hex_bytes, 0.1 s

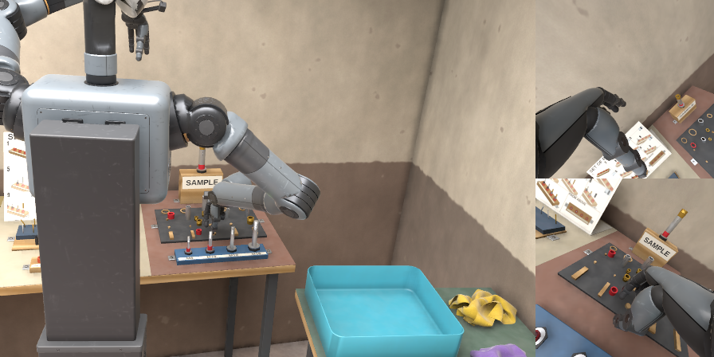R -115 825 1558, -14 99 -6, -35 0 94, 16, tips 17 24 124, 26 69 125, 6 43 74, -13 40 66. L -367 300 1664, 0 100 0, 11 0 -99, 96, tips 17 13 122, 29 -106 123, 6 -107 125, -18 -107 121. Camera 875, 3 38 92, 100 -9 0

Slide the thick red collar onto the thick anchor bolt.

84C8978387F37FB82DD5E8008008008008008008008008008008008007FB7FF800800800800000800800800800800800800800800800800800
